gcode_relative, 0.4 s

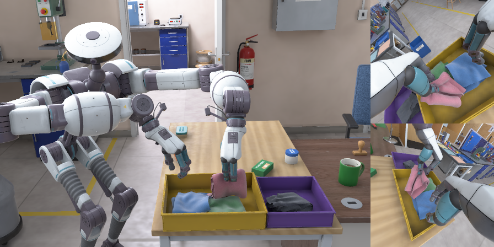R 741 -104 135, 2 17 -99, 99 -10 0, 38, tips 21 29 153, 30 87 154, 6 88 154. L 907 -24 131, -9 14 -99, -55 82 17, 4, tips 26 -40 155, 29 -65 155, 6 -63 153. Base. Camera 1523 -931 757, -62 69 -37, 75 66 -3

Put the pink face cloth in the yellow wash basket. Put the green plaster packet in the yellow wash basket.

T2 G91 G1 X3.2 Y-3.3 Z-1.1 A1.1 B-1.5 C-6.8 S0.2
